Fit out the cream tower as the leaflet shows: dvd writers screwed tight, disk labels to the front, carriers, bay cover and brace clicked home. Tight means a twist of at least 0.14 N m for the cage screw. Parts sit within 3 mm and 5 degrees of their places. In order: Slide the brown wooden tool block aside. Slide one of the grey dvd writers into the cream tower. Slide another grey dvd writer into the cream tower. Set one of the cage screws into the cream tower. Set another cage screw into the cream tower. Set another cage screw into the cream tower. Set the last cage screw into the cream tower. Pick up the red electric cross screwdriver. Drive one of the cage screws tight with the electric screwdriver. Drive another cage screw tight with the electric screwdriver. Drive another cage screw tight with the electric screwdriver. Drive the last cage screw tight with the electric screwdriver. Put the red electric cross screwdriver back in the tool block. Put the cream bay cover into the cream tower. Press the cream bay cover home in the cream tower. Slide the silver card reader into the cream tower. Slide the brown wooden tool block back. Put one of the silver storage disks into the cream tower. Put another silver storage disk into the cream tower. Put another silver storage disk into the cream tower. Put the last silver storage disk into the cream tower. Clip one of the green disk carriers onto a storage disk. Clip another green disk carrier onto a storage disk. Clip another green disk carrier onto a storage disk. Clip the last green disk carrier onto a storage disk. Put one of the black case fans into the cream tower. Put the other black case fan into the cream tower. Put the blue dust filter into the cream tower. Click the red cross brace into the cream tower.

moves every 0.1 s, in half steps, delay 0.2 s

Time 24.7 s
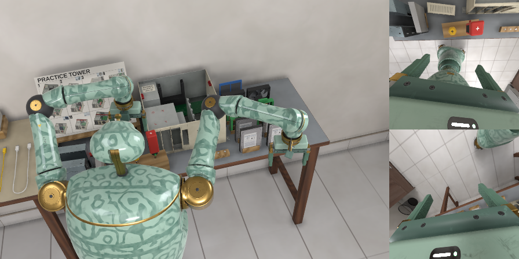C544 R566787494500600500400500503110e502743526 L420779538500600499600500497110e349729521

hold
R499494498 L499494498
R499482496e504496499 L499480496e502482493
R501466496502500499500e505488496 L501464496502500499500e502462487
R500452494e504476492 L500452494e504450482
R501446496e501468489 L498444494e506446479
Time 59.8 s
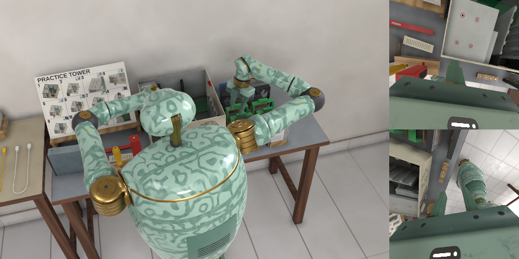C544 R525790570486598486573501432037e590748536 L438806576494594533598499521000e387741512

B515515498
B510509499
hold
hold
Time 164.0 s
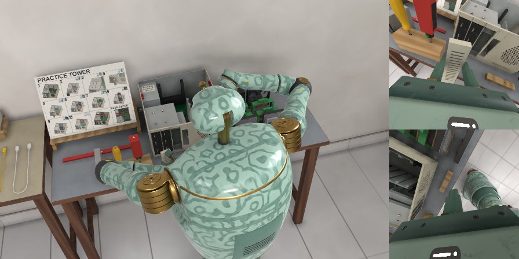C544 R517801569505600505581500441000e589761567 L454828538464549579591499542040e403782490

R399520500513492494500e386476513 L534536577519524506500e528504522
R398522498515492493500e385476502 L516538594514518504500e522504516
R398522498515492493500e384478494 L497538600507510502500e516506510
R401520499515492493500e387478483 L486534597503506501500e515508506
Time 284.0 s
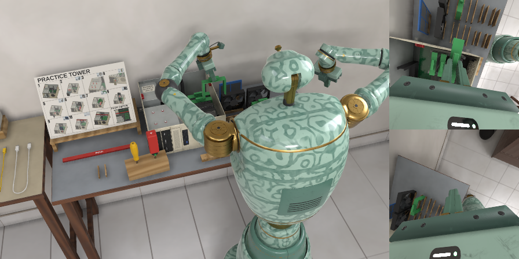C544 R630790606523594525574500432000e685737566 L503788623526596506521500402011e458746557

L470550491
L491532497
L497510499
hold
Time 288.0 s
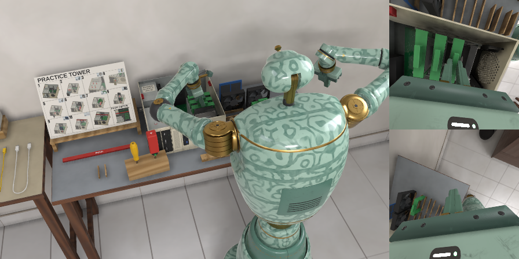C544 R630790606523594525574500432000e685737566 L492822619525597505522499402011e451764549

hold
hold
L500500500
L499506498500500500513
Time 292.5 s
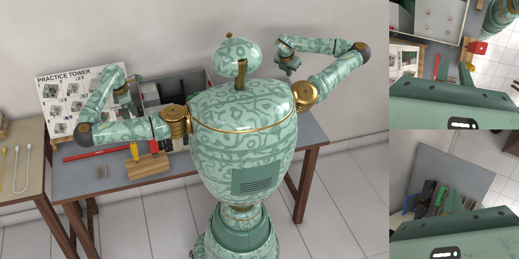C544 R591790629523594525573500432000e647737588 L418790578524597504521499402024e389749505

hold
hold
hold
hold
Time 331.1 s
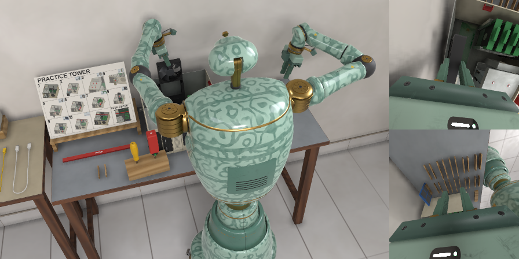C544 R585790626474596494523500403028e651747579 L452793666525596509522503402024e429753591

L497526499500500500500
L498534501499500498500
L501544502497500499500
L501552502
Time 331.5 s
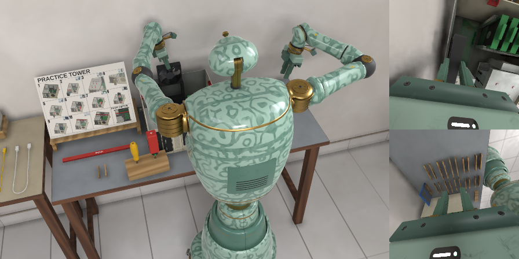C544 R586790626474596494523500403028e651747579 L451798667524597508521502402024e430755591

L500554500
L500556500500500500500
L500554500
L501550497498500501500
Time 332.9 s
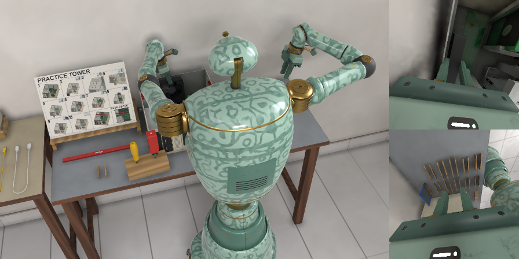C544 R586790626474596494523500403028e651747579 L451822668524597507522501402024e435766592

R473512515500464500500
R475512519500462500500
R475512515500462500500 L501498497
R475512515500462500500 L501494496
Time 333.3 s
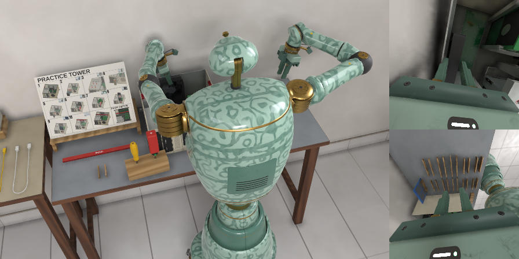C544 R582791629476596490540500408025e648745585 L451822668524597506521500402028e436765592

R475512515500464500500 L501478497
R477512514502464499500 L501456496e485478501
R477510514502462499500 L503442484e465474490
R475512515502462499500 L503442470
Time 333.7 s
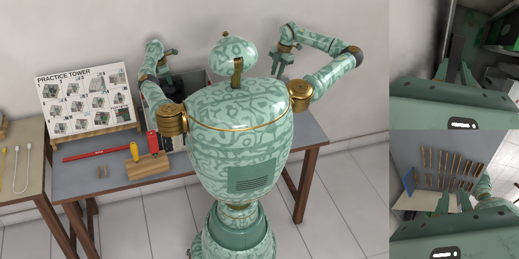C544 R576794632480596483564500423025e642744594 L451821668525597505521500402028e435765592

R476512516502462499500 L492450446
R476512516500464500500 L480458422497500499500
R475510515500464500500 L469468407
R475510515502462499500 L463476403
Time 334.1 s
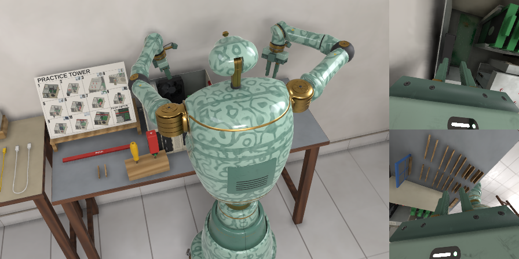C544 R571797636486597478584500445025e635743601 L451809661524597506521501402028e423761587

R476510516503462501500 L461480401
R478512516500464500500 L460480404
R478512516500464500500 L460478404
R476512516502462499500 L460478404
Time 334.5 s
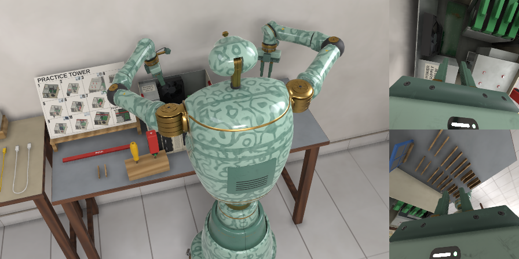C544 R566800640493597475596500471025e627742608 L443803641524597506521500402028e404761571

R476512516502462499500 L460480404
R477512518502462499500 L460480404
R478512518503462501500 L460478404
R478512518501464502500 L460478404
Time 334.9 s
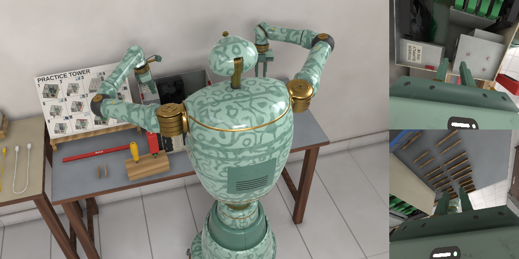C544 R562802643500596474600499496025e618741614 L435799623525597506521500402028e392758552

R477512518500464500500 L460478404
R477512518502462499500 L458480404
R477512518502462499500 L458480404
R477512518502462499500 L461480408
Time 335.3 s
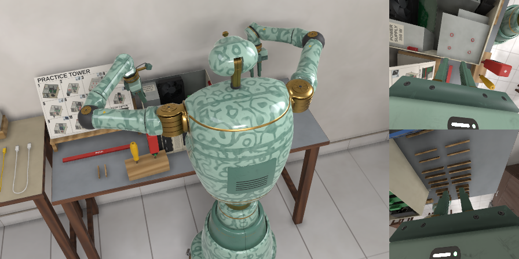C544 R556805648508596475596500528025e608740618 L425794600525597505521500402028e385754531

R477512518500464500500 L470482422
R477512518501464502500 L477486442
R477512520503462501500 L487494468
R475512521502462499500
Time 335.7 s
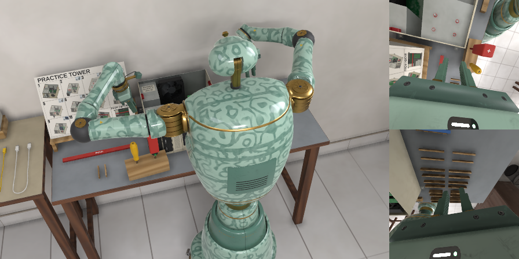C544 R551808652515596478584499554025e599740620 L417790581525597505521500402028e385748509

R475512519500462500500
R475512519500462500500
R477512518502462499500
R477512520503464501500 L499498498
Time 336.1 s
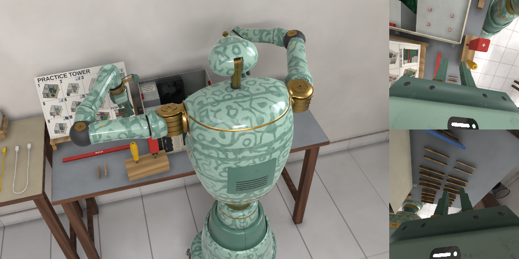C544 R546810656520596482568499573025e590741622 L415790577525597505521499402028e386747505

R475512521501464502500
R475512521500462500500
R475512519502462499500
R475512519502462499500
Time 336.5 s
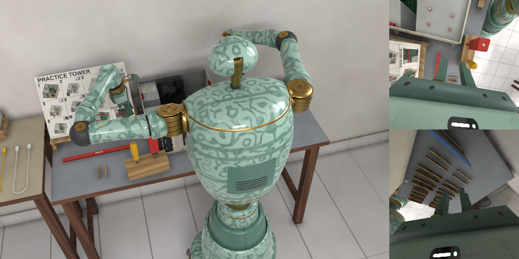C544 R540814661524597489542500591025e582742623 L415789577525597505521499402028e386747505

R475512519500462500500
R475512521501462502500
R475510521503462501500
R475510519502464499500
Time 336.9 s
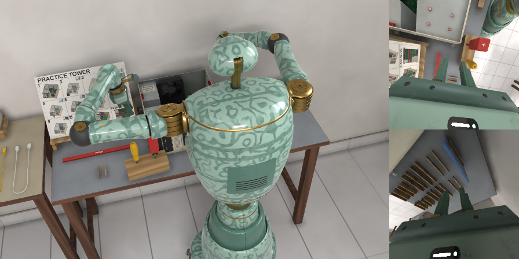C544 R535816665527596497513500599025e574744623 L415789577525597505521499402028e386747505

R475512519500466500500
R478510516501470502500
R488504508501482502500
hold
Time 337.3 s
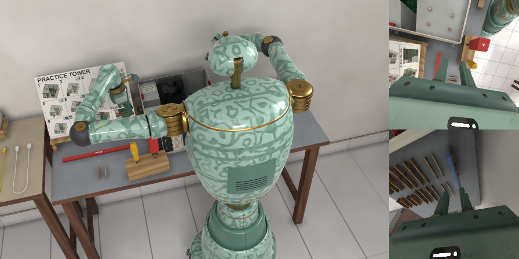C544 R530819669527596503489500599025e567746622 L415789577525597505521499402028e386747505

hold
R500500500
hold
hold
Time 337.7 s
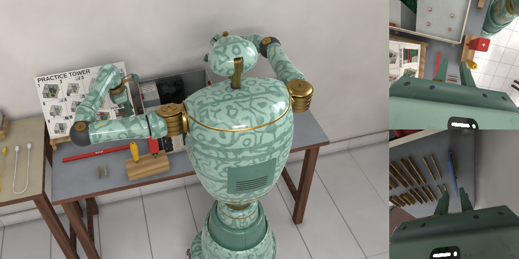C544 R527820671525597506478500598025e566747622 L415789577525597505521499402028e386747505

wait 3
R508514506499506498500
R516530510499512498500
R516536510499512498500
R513534506500508500500
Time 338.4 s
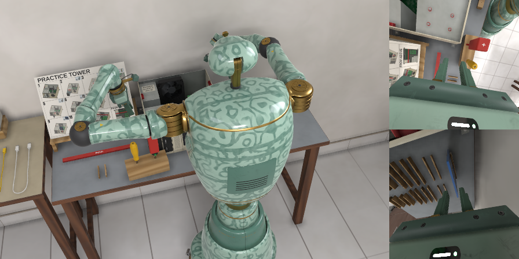C544 R528821672526596505480500598025e565748621 L415789577525597505521499402028e386747505

R508532504500504500500
R504528501
R502516499
R502506499
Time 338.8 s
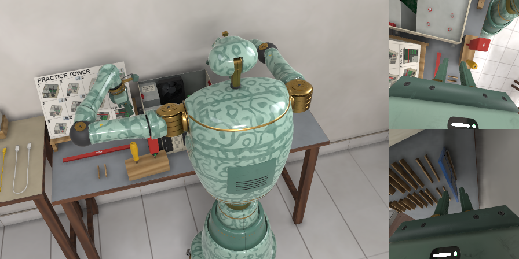C544 R531829673527596503486501599025e563754621 L415789577525597505521499402028e386747505

hold
R500498500500500500475
R500498500
hold
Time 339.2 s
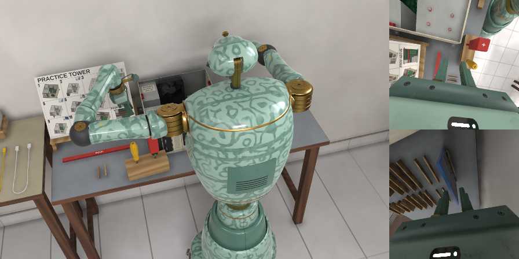C544 R531831673527596503486501599025e563756621 L415789577525597505521499402028e386747505

hold
hold
hold
R501470502
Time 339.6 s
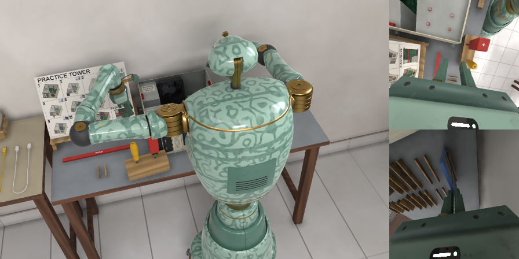C544 R531831673527596503485501599004e563756621 L415789577525597505521499402028e386747505

R500440500
R498418494503504501500
R496408489
R494402481
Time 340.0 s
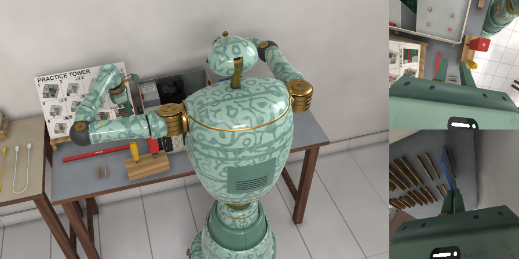C544 R531823673527596503485501599004e564751621 L415789577525597504521499402028e386747505

R489400474500498500500
R487400466
R484402457500496500500
R478410446
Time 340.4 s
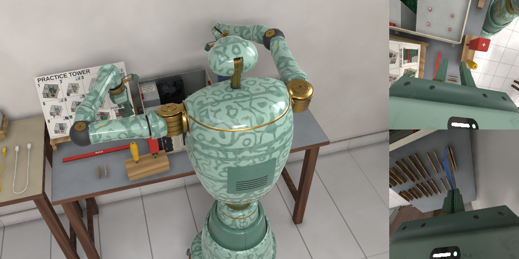C544 R529802669526596505485499599003e569737621 L415789577525597504521499402028e386747505

R474424433497498499500
R467442420497498499500
R462458410
R460474404498496501500
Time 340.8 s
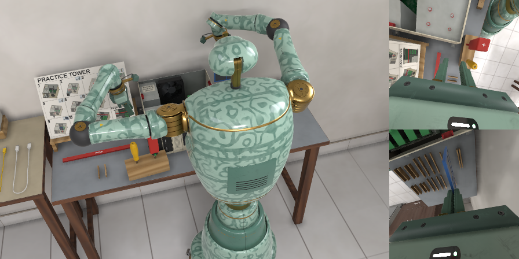C544 R524784657526596506483499599003e571723618 L415789577525597504521499402028e386747505

R461486401
R460494399497498499500
R458496400499498498500
R456498401
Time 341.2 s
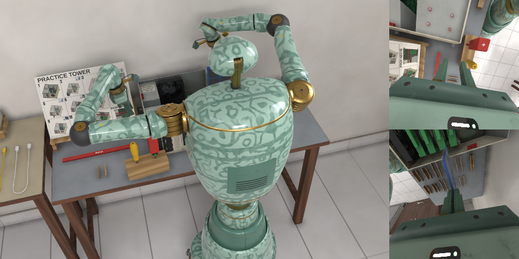C544 R515779637526596506481499598003e571717615 L415789577525597504521499402028e386747505

R458498400498498501500
R460498399
R461498401498498501500
R459500402498496501500
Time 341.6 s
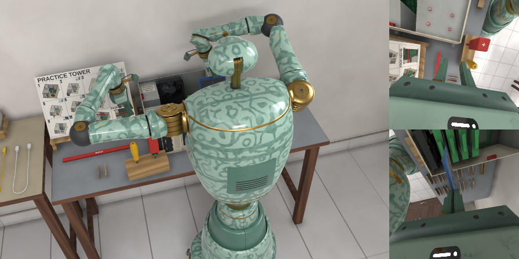C544 R505779616526596506480499598003e564715613 L415789577525597504521499402028e386747505

R460504406
R474520433e458524495
R485534463
R495524485
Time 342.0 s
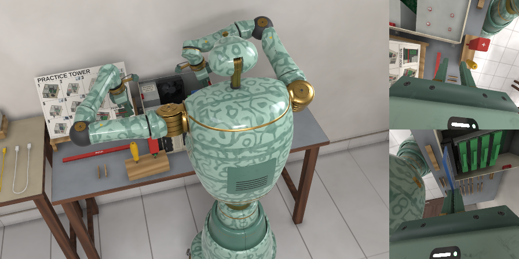C544 R497780596526596507478499598003e554715609 L415789577525597504521499402028e386747505

hold
hold
R500500500
hold
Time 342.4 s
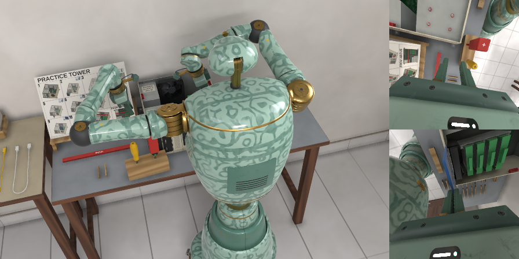C544 R496784593526596506478500598003e550719610 L415789577525597504521499402028e386747505

hold
hold
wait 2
R506502500
R513506502502500499500
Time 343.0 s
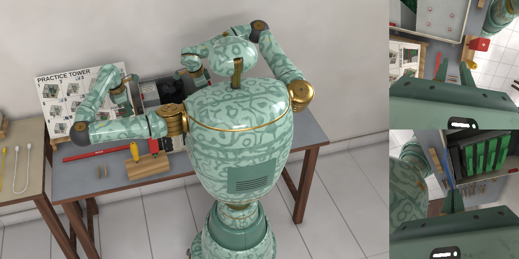C544 R495784593526596506478500598003e550719610 L415789577525597505521499402028e386747505

R516506503
R516506503
hold
R504502501
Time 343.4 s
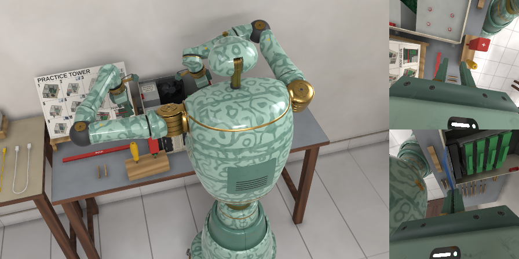C544 R498785593526596507478499598003e552719611 L415789577525597505521499402028e386747505

R500508500
R500516500
R502522499
R501524497
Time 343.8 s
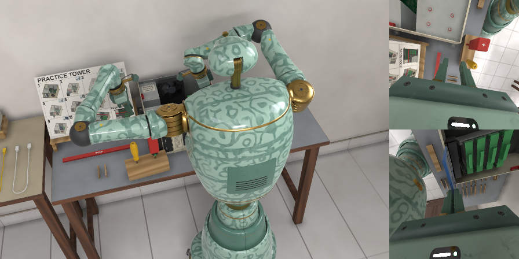C544 R499787594526596507478499598003e553720611 L415789577525597505521499402028e386747505

R499526498
R500528500
R500528500
R501526497
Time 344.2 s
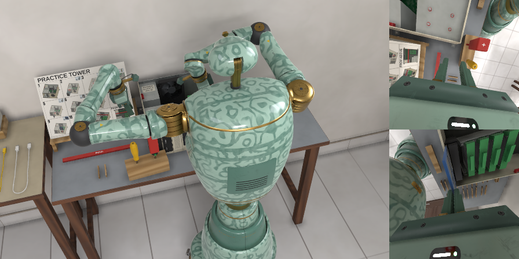C544 R499792593526596507478499598003e552723612 L415789577525597505521499402028e386747505

R501516497
hold
hold
hold
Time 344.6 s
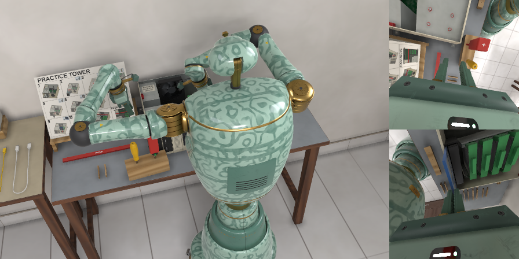C544 R499797593526596507478499598003e551727613 L415789577525597505521499402028e386747505

R500522500
R500544500
R500554500
R500556500
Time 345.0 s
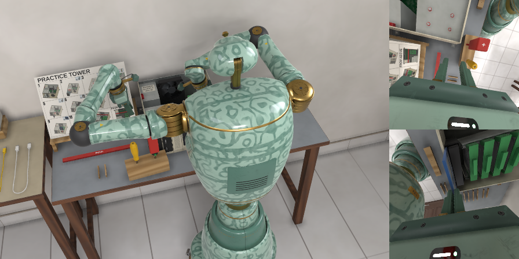C544 R499801593526596507478499598003e551728613 L415789577525597505521499402028e386747505

R502556499
R501552497
R502538499
R502522499
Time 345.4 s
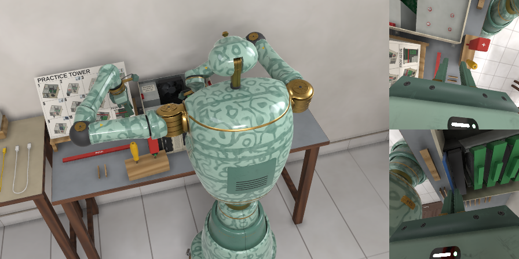C544 R499813594526596507478499598003e549736615 L415789577525597505521499402028e386747505

R500510500
hold
hold
hold
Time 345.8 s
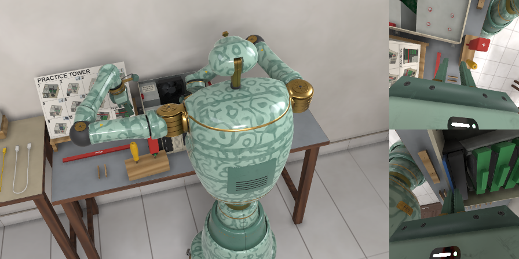C544 R499817594526596507478499598003e548739615 L415789577525597505521499402028e386747505

R500502500500500500510 L476522504499500503516
L452548508498500507500
L435566509499500509500
R501498497 L427576509499500511500
R506474498 L423578511497500511500
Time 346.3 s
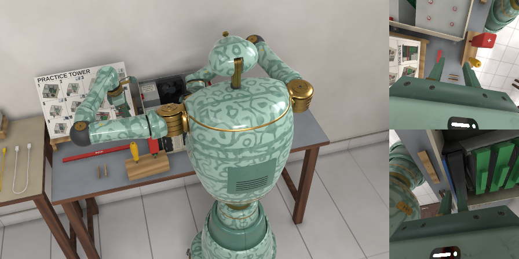C544 R499817594526596507478499598013e548739615 L410795578523597504521499402044e386747505

R516450505 L422578511497500511500
R548450518 L422580511498500513500
R580466530 L422580511498498513500
R596474536e599480524 L424578513500498513500e497514516
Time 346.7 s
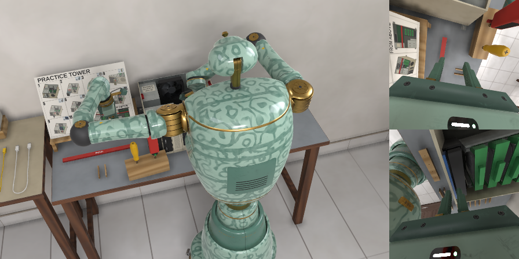C544 R500812594526596507478499598013e550735615 L394812581516599502521498402044e385750508

R599476537 L422578513500500513500
R596478536 L422578513498500513500
R597478537 L423578511498500513500
R599478539 L435564509499500511500
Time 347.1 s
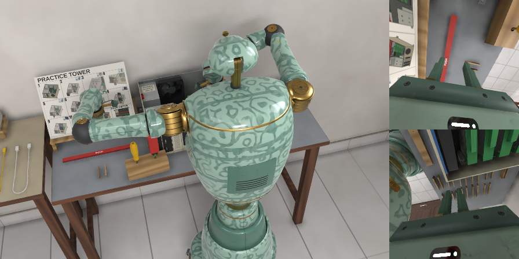C544 R519805601525597507478499598013e570730620 L377829584508600500522499402044e385754515

R599478537 L454546507501500508500
R598478535 L476524504
R597478537 L492506503501500504500
R597478537
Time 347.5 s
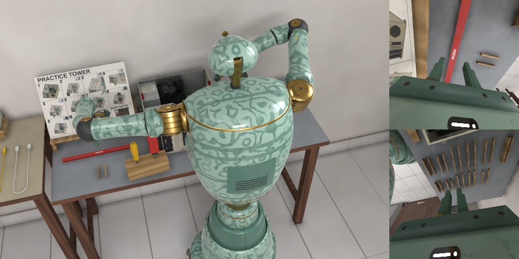C544 R540801609525597507478499598013e594725618 L363843586502600499522498402044e385760523

R599478537
R597478537
R597478537
R597478537 L499500498
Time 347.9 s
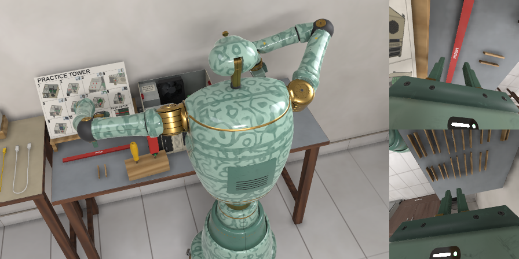C544 R558797616525597506478499598013e617722609 L363844586500600499522499402044e385761524

R594478536
R578482531
R558486523e540522468
R532492513501500497500
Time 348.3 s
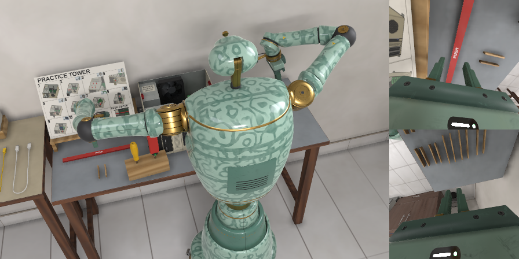C544 R582792625525597506478500598013e634723596 L362844586500600499522499402044e385761524

hold
R502498499
hold
L502502499
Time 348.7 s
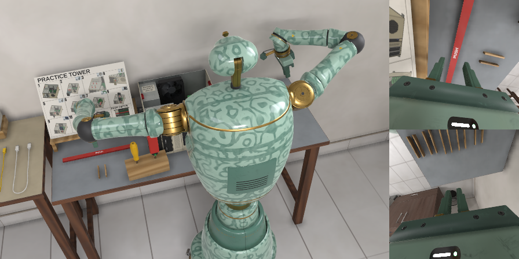C544 R590790628525597506478499598013e639726591 L362844586500600499522499402044e385761523

L506524498
L509546497
L507556496e503514516
L503552497
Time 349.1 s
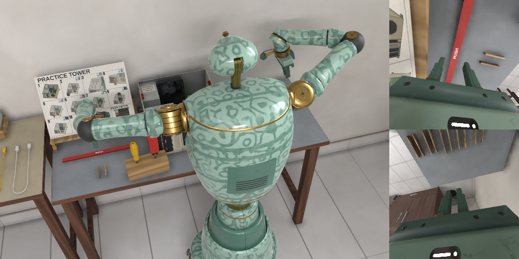C544 R590790628526596506478499598013e639726591 L363846586500600499522499402044e385762524

L502546499
L502540499
L500524500
hold
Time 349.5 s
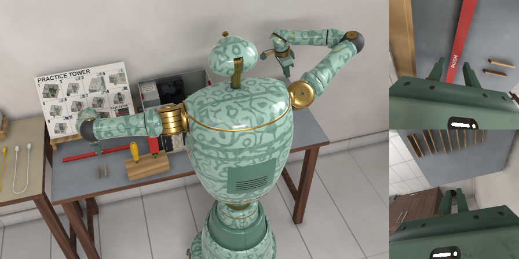C544 R590790628526596506478499598013e639726591 L364858585501600499522499402044e386766528

hold
L499498498500500500460
L499498498500500500460
L500498500500500500465
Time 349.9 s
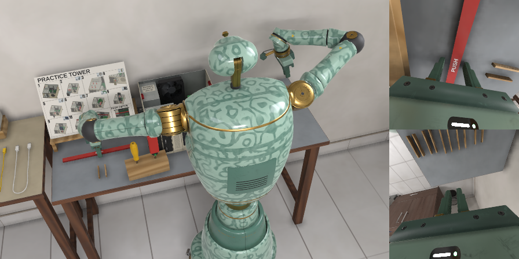C544 R590790628526596506478499598013e639726591 L364861585500600499522499402044e387767529

hold
hold
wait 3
L502468499
L505436503
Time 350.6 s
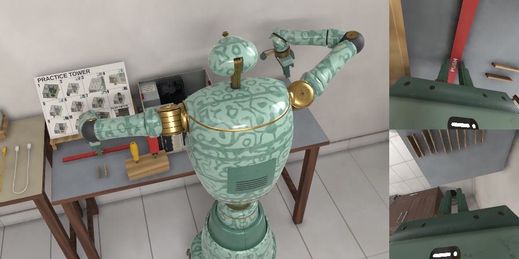C544 R590790628526596506478499598013e639726591 L364861585501600499522499402021e387767529

L513412506
L518400509
L518394511
L518394511
